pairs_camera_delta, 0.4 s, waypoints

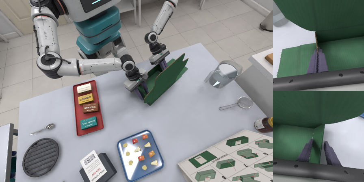R 46 26 769, 34 59 73, -72 67 -21, 40. L 209 -106 841, 49 77 41, -73 62 -29, 3. Base. Camera 1496, -4 -47 -88

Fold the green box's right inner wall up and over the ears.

R: position x=+0 y=+6 z=+3 rotation rx=-2.8 ry=-2.5 rz=+1.5 grip=-1 | L: position x=+0 y=+3 z=+5 rotation rx=+0.3 ry=+0.0 rz=+0.2 grip=-3 | base forward=+0 left=+0 turn_left=+0.0
